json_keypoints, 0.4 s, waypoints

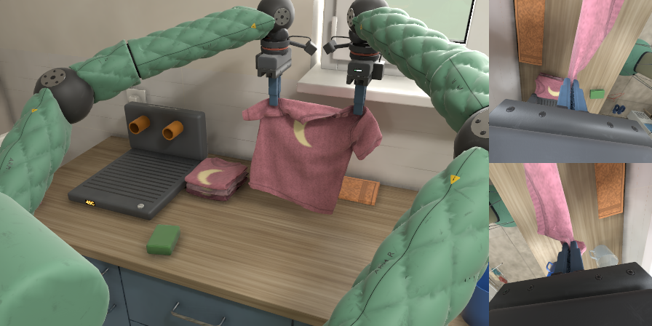R 896 -201 354, 0 0 -100, 100 0 0, 3. L 894 9 349, 0 0 -100, -100 0 0, 4. Camera -114 -372 744, 80 37 -47, 41 -91 -2
{"right": {"points": [895.8, -200.8, 474.4, 884.0, -200.8, 354.4, 907.1, -200.9, 354.3]}, "left": {"points": [894.6, 8.8, 468.5, 882.5, 8.6, 348.6, 906.2, 8.5, 348.5]}}

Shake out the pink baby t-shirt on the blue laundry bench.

{"right": {"points": [941.8, -206.9, 432.8, 928.6, -207.2, 312.9, 954.5, -207.3, 312.8]}, "left": {"points": [941.8, 1.0, 414.5, 931.4, 1.1, 294.4, 952.5, 1.1, 294.5]}}
